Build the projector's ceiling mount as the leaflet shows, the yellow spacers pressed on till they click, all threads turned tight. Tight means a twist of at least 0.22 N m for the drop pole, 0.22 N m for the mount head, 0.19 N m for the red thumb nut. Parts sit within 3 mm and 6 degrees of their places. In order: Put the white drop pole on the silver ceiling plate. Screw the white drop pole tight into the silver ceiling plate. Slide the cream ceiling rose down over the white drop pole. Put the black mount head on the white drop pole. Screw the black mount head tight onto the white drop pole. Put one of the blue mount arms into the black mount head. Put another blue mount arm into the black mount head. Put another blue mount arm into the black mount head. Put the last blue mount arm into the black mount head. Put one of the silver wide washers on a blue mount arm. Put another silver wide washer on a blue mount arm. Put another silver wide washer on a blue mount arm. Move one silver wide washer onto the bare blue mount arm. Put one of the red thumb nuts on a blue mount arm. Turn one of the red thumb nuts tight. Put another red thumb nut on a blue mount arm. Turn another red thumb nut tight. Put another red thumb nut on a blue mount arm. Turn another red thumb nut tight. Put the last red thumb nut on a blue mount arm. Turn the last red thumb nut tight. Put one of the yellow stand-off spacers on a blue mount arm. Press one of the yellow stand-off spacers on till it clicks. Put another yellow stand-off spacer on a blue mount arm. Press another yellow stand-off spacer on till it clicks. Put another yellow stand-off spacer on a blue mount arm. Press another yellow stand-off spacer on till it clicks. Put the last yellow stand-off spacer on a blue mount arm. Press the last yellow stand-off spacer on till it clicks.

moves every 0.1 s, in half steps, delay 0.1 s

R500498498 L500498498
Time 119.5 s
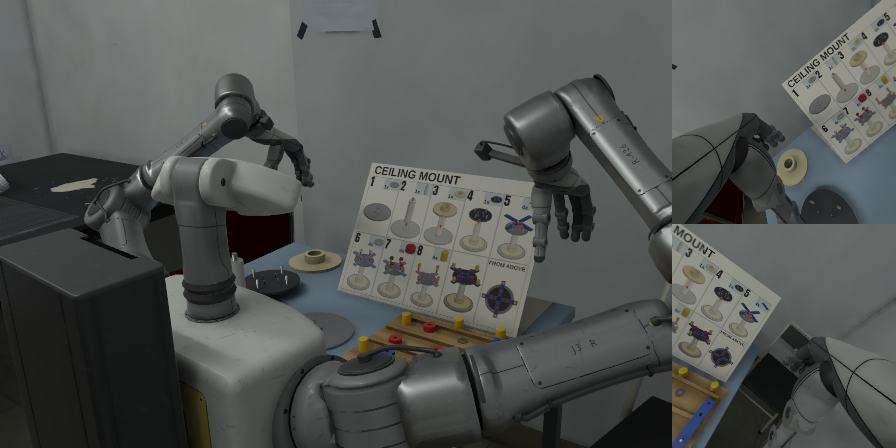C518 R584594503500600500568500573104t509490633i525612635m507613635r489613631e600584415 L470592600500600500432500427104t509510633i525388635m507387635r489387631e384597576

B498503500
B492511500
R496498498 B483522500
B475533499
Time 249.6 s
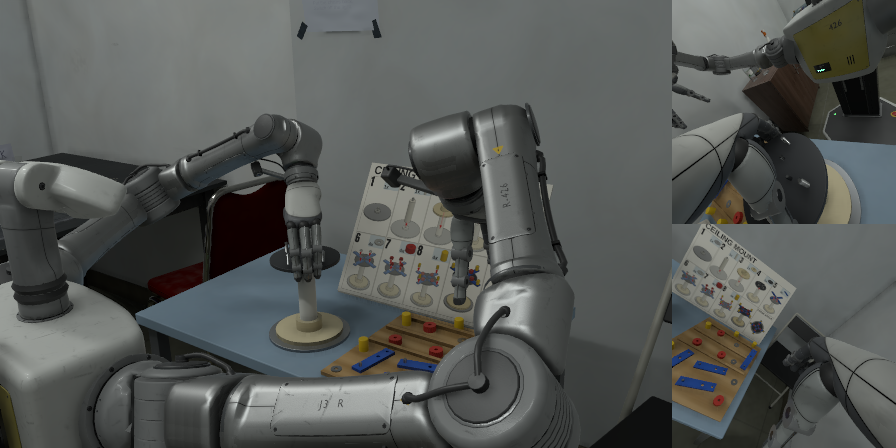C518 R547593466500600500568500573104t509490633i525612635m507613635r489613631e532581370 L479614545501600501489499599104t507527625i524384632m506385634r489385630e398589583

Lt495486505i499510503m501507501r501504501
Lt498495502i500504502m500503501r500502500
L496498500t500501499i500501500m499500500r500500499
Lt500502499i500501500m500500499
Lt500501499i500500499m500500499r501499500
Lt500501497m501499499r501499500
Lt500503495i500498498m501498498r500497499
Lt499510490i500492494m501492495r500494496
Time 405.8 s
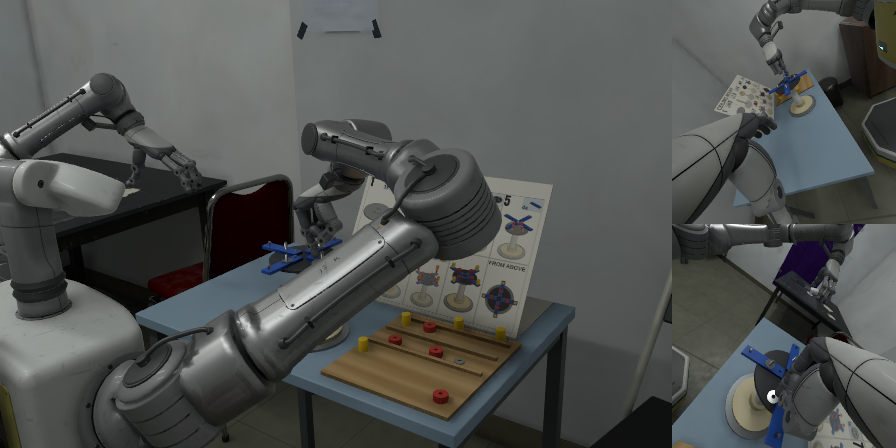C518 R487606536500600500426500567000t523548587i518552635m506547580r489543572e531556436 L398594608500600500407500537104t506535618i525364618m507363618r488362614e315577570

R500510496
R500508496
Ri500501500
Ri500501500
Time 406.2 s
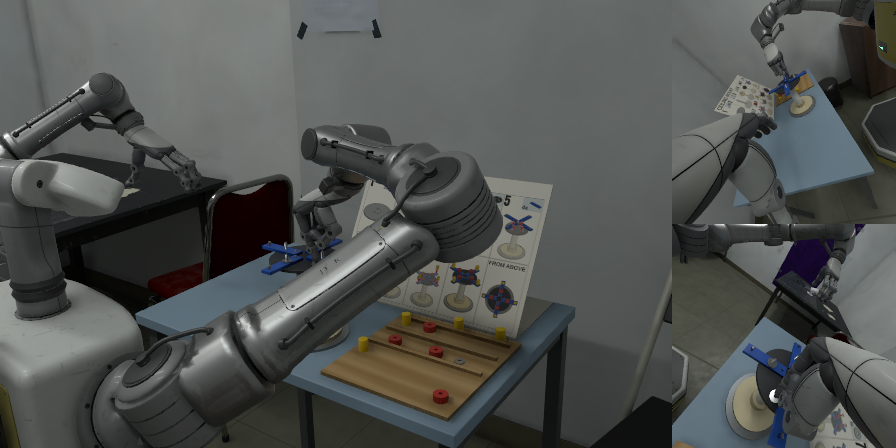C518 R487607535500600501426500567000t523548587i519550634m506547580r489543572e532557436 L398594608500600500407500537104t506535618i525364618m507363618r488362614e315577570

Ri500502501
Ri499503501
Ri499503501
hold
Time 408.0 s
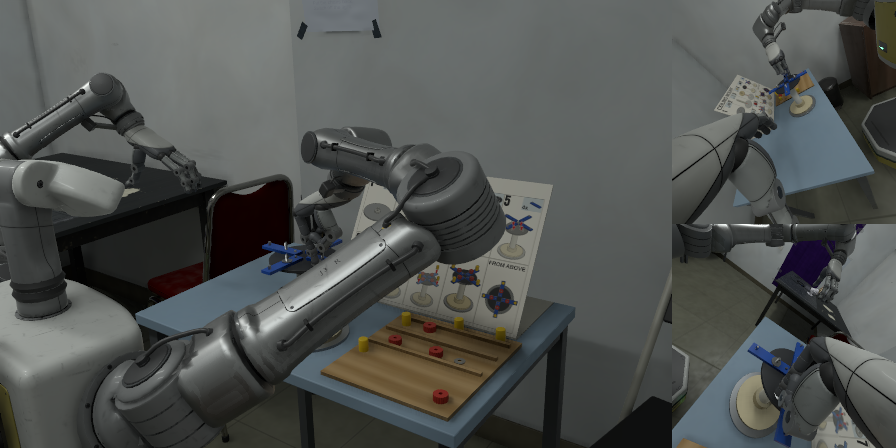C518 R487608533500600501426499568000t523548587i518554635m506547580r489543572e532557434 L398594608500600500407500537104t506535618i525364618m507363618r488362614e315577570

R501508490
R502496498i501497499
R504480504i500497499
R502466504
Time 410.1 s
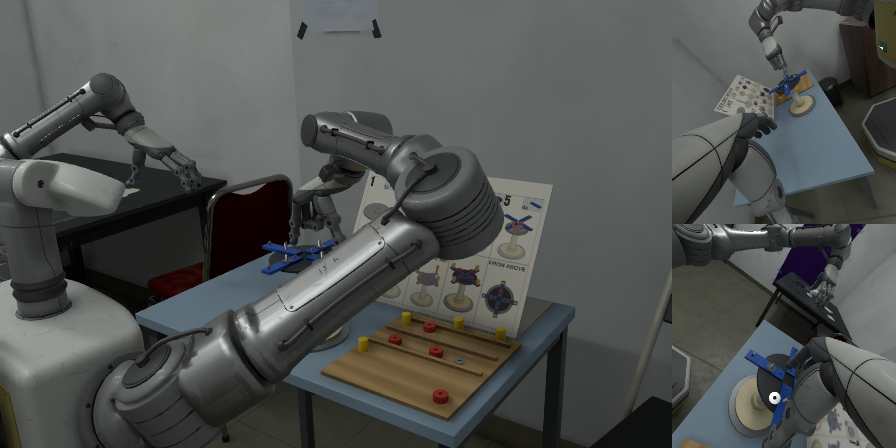C518 R487601533500600500426500567071t509492633i516610635m506547580r489543572e531555433 L398594608500600500407500537104t506535618i525364618m507363618r488362614e315577570

R515492491500510500500t501505501i500497501
R531484487500524500500t502510501i500493501e497486470
R552480476500544500500t502512500i500491500e493474445
R565480470500564500500t502511500i500491499e488468429
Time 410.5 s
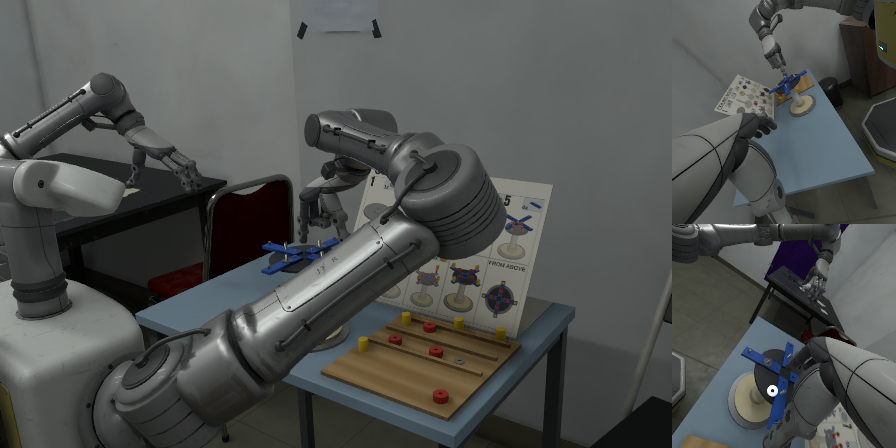C518 R492600531500600500434500575062t510498634i516604636m506547580r489543572e531554430 L398594608500600500407500537104t506535618i525364618m507363618r488362614e315577570

R575484466502582500500t502509497i500491498e481462420
R577492467502594500500t502509494i500491495e474460425
R575502468502600498500t503510491i500490492e471462441
R569514472502602498500t503510491i500491490e473468464
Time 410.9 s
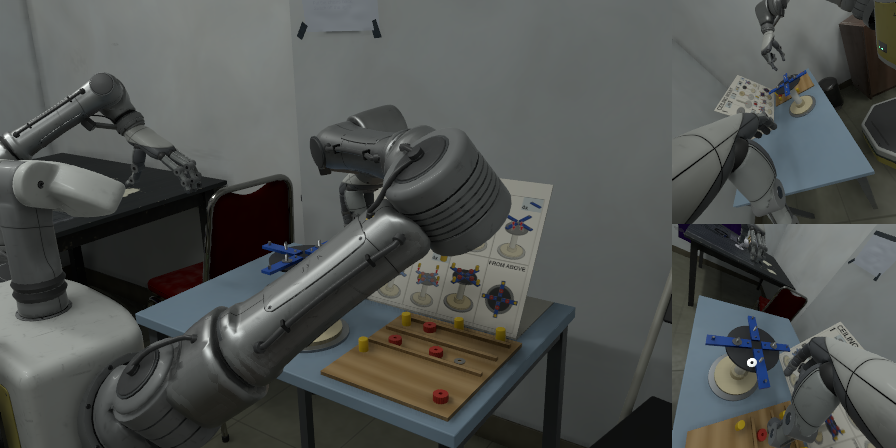C518 R507598525499600500489500599041t513512629i517590632m506547580r489543572e527546414 L398594608500600500407500537104t506535618i525364618m507363618r488362614e315578570

R563524473500602498500t502510494i500491493e477472488
R558532475500602498500t502509498i501491497e479474510
R554538479500602496500i501490500e479474534
R550542480500602496500i500495500e479476554
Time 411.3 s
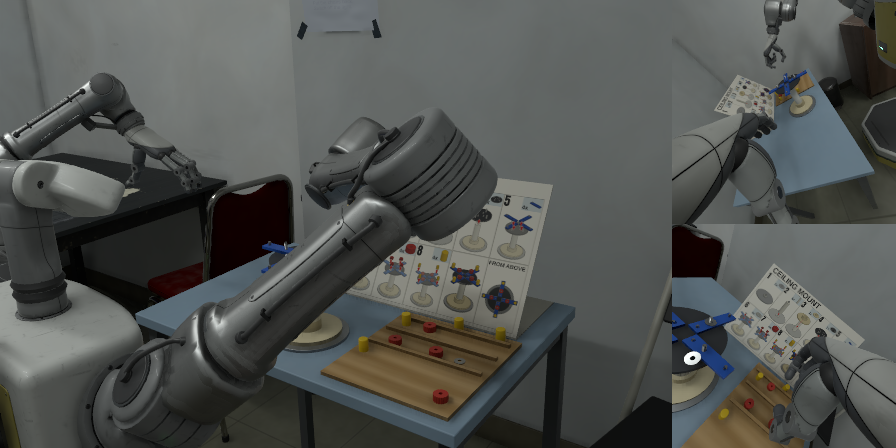C518 R520603520499600501557500582023t515524622i517578624m506547580r489543572e522540410 L398594608500600500407500537104t506535618i525364618m507363618r488362614e315578570

R546544480500602496500t500503500i500495500e476476572
R544548480498602496500t500503500i500496500e474480586
R544552482498604496500t501504500e473486600
R542554484498604496500t500502499i500498499e475496606
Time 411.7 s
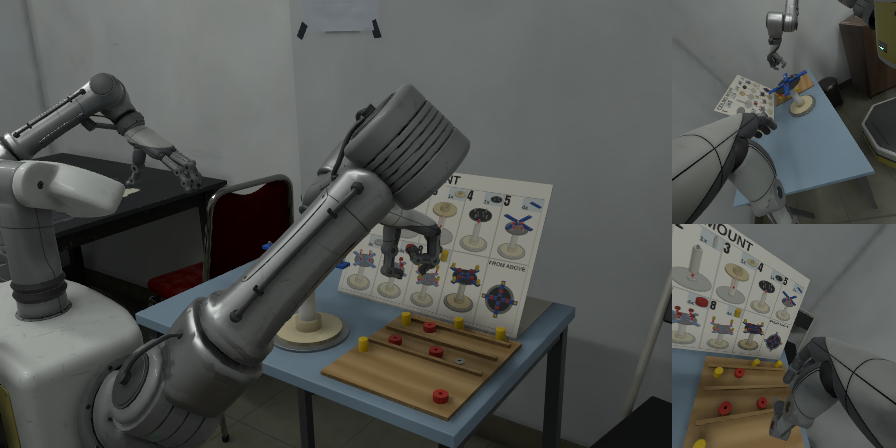C518 R531614516501600501599499514015t516528622i518572624m506547580r489543572e516535426 L398594608500600500407500537104t506535618i525364618m507363618r488362614e315578570

R542558484498602498500t500505499i501494498m500500498r500500497e478508609
R542562482498602498500t500501500i500499500m500500501r500500499e485522607
R542568480496602498500t500503500i500497500m501500500e493536602
R544572480496598498500t500500501i500502501m500500502r500500502e502552595
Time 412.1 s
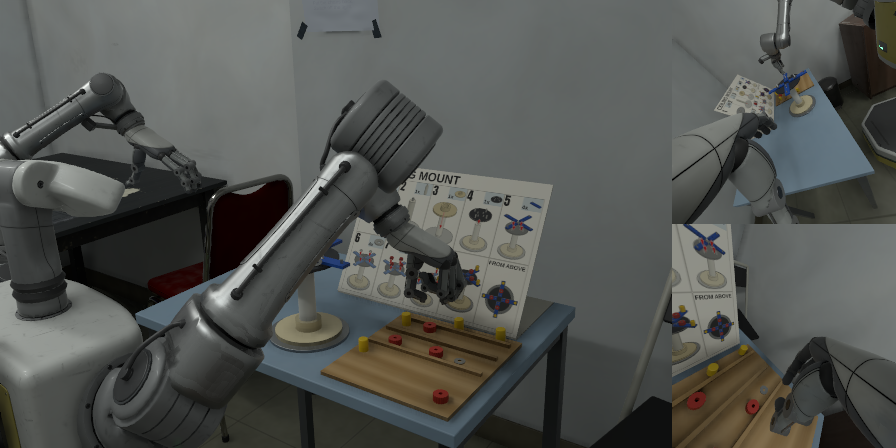C518 R538625513502600500588499452011t517531622i518569623m506547579r489543570e514537441 L398594608500600500407500537104t506535618i525364618m507363618r488362614e315577570

R544572482496588498500i500501500m500500501r500500501e511560581
R538568483498572500500t500499500e514560564
R527556486500548500500
R515542491500526500500
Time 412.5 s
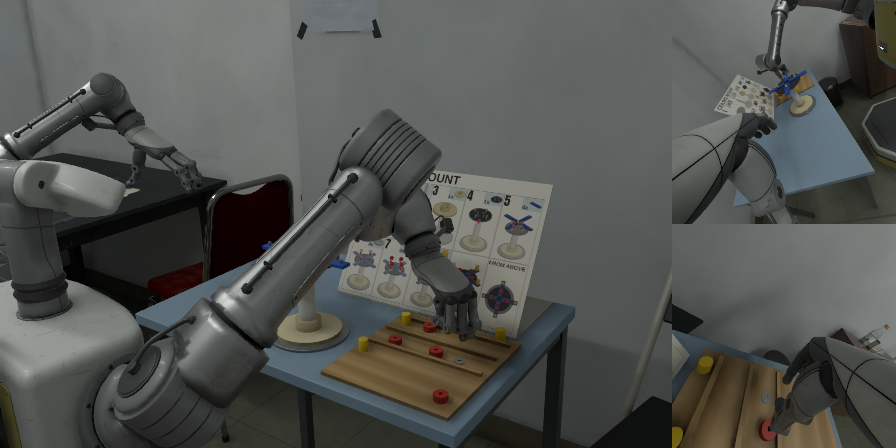C518 R547639510501600497547497412011t516531622i518570624m507547580r489543571e516547456 L398594608500600500407500537104t506535618i525364618m507363618r488362614e315578570

R505520494
R500506496
R500500498500500498500
hold
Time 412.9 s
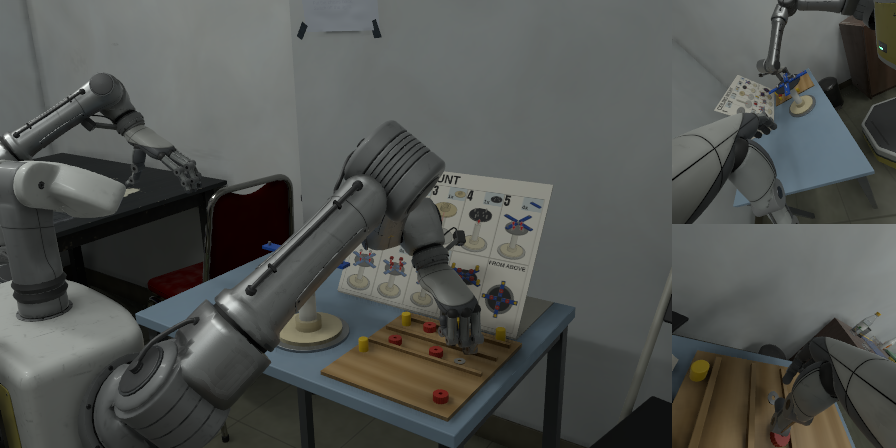C518 R548643509501600497540497408011t516531622i518570624m507547580r489543571e517551459 L398594608500600500407500537104t506535618i525364618m507363618r488362614e315578570

hold
hold
hold
R500514498
R500528498
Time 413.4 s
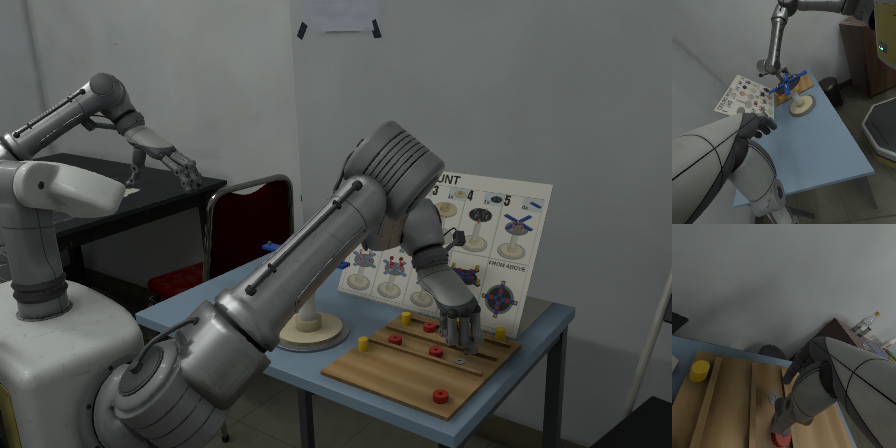C518 R548645509502600497540497408011t516531622i518570624m507547580r489543571e517552460 L398594608500600500407500537104t506535618i525364618m507363618r488362614e315578570

R500532498
R500522498
R500510498
hold
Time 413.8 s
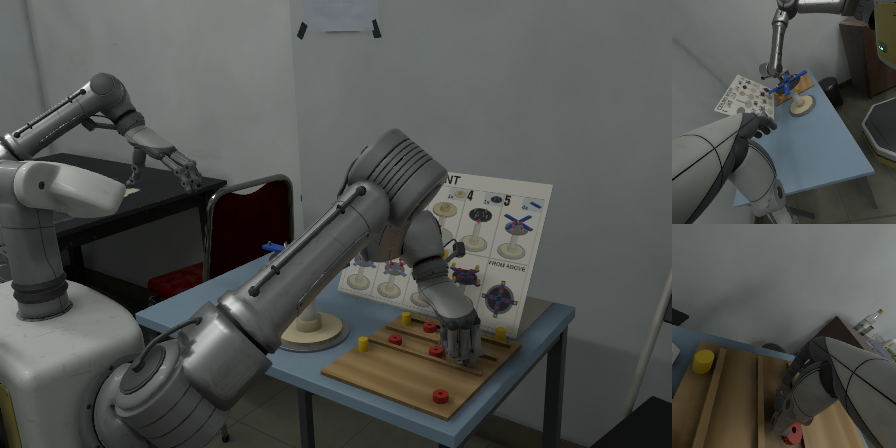C518 R548650510502600497540497408011t516531622i518570624m507547580r489543571e518554461 L398594608500600500407500537104t506535618i525364618m507363618r488362614e315578570

R500502496
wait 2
Rt500503500i500497500
Rt500504500i500496500
hold
Rt501504500i501495500
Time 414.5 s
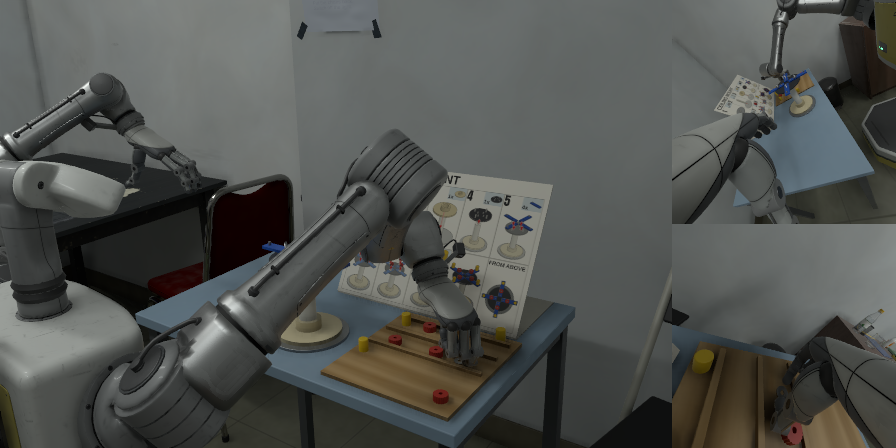C518 R548650509502600497540497408009t517533622i518569623m507547580r489543571e518554461 L398594608500600500407500537104t506535618i525364618m507363618r488362614e315578570

Rt501504500
Rt501504500i501495500
Rt500504500i500495500
Rt500504500i500495500
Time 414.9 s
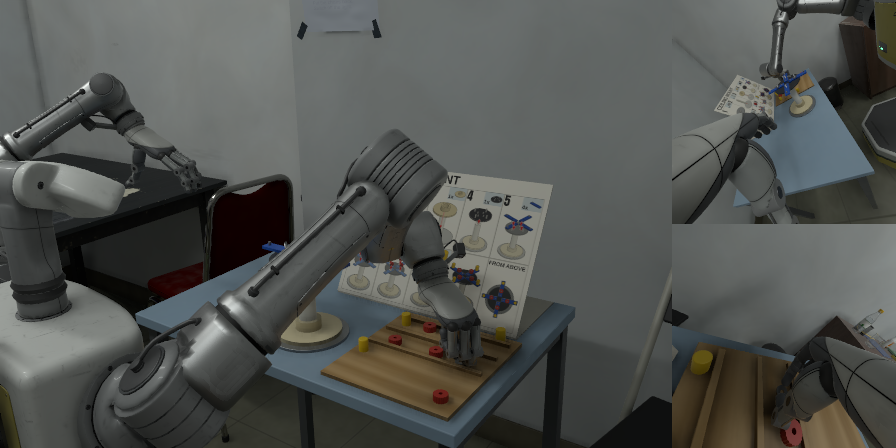C518 R548650509502600497540497408003t518538622i519567624m507547580r489543571e518554461 L398594608500600500407500537104t506535618i525364618m507363618r488362614e315578570

R498502500t500501500i500499499
Rt500503499i501496498m500500499r500500499
Rt500505498i501493497m500500496r500500497
Rt500505498r500500497
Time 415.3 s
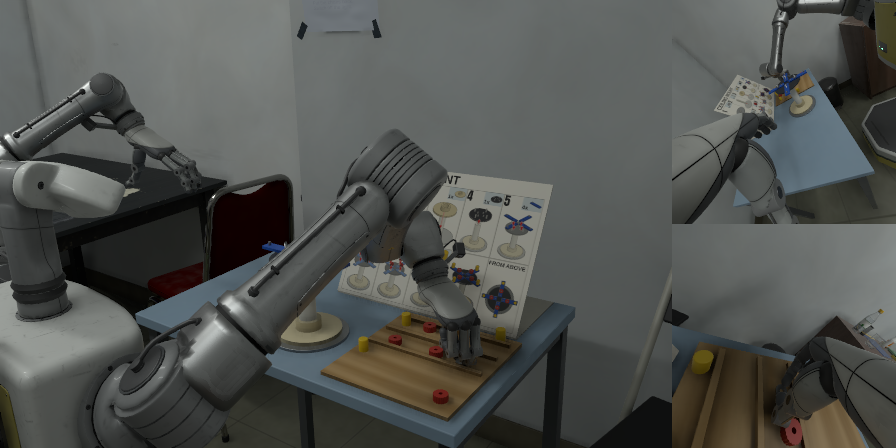C518 R548650509502600497540497408002t518539622i519567624m507547579r489543571e518554461 L398594608500600500407500537104t506535618i525364618m507363618r488362614e315578570

Rt500505498m500500497r500500497
Rt500505498m500500497r500500497
Rt500505498m500500497r500500497
Rt500505498m500500497r500500497
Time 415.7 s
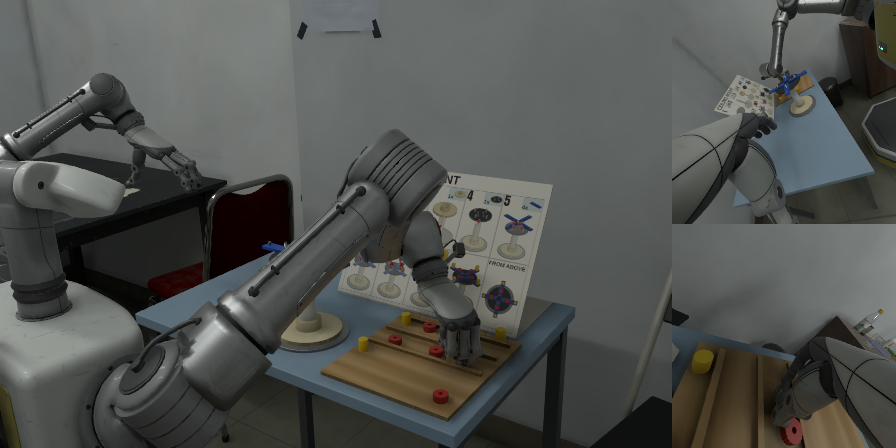C518 R548650509502600497540497408002t518539622i518566624m507547575r489543567e518554461 L398594608500600500407500537104t506535618i525364618m507363618r488362614e315578570

Rt500505498m500500497r500501497
hold
Rt500506498m500500497r500501497
hold
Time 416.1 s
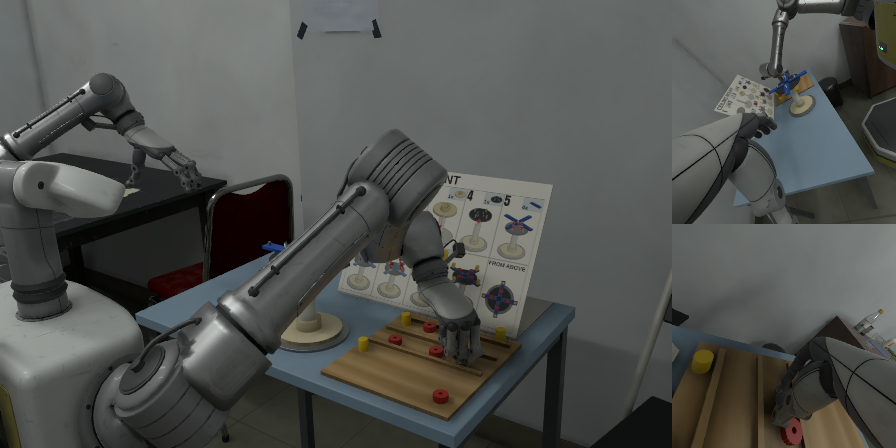C518 R548650509502600497540497408002t518539622i518566624m507547571r489544563e518554461 L398594608500600500407500537104t506535618i525364618m507363618r488362614e315578570

hold
R496480500502498502500t500506498m500501498r500502499
R490456503502492502500
R473430510504476502500
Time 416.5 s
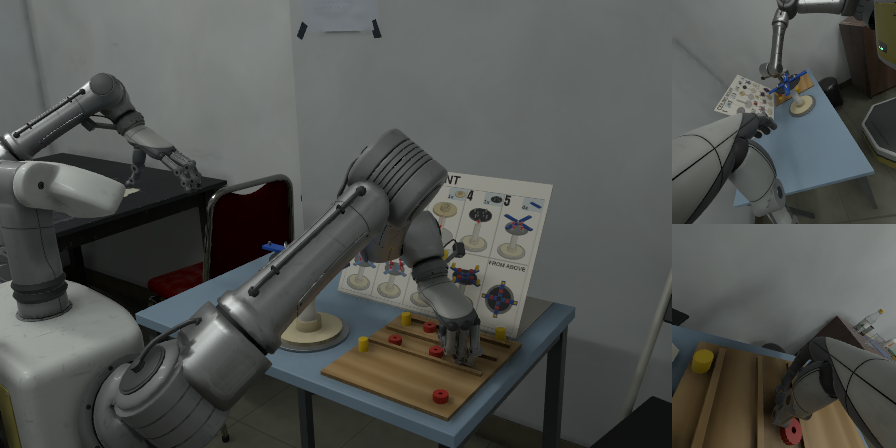C518 R548649510501600497540497409002t518539622i518566624m507547569r489545561e518554461 L398594608500600500407500537104t506535618i525364618m507363618r488362614e315578570

R454414518506458505500
R440400525509438507500e474436452
R433394530511422509500e477436440
R427394534511412513500e486448433
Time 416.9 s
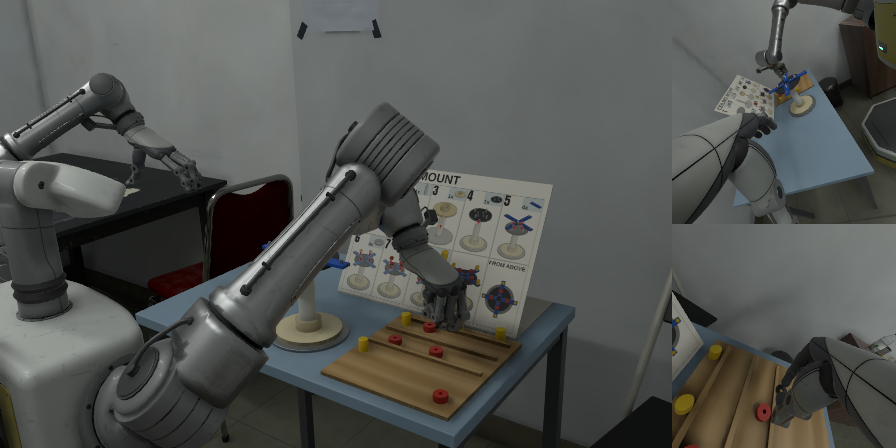C518 R539632514498600501564502423002t518538622i518566624m507548568r489547560e514543453 L398594608500600499407500537104t506535618i525364618m507363618r488362614e315578570

R422400537509406515500e496466433
R416410543507402517500e501480446
R407420548504402518500e503490464
R397436553502406520500e501498490
